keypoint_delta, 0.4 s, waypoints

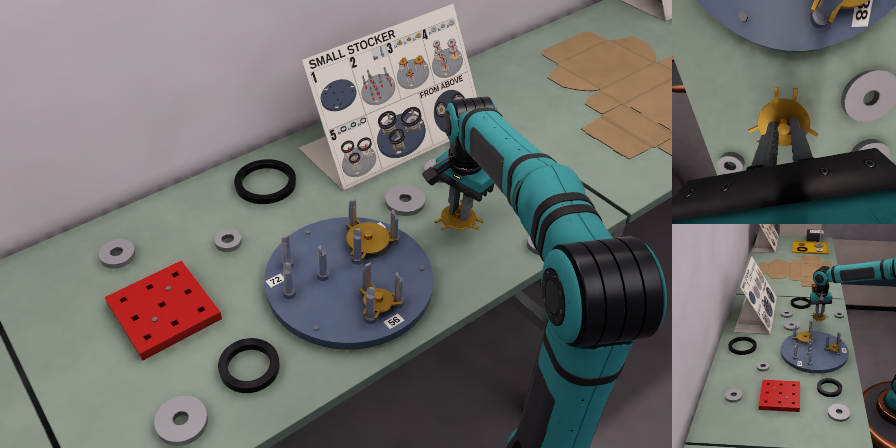R 229 1026 1098, 0 100 0, -72 0 70, 17. Camera 1899, -1 69 72, 100 2 0

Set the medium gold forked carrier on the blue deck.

R421401468490500514510500486
